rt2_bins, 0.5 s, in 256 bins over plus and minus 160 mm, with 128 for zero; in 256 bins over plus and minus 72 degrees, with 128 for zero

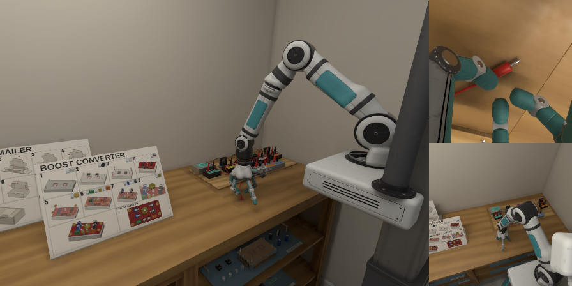R 504 136 35, -1 -2 -100, 54 84 -3, 20, tips 0 -18 132, 112 -36 130, 11 15 132, -11 15 132, -111 -36 130. Base. Camera -201 865 570, 76 -59 -28, -61 -79 4

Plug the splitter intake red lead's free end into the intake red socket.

0 127 128 117 128 128 126 221 128 128 128 128 128 128 128 128 128 128 128 128 128 128 128 128 128 128
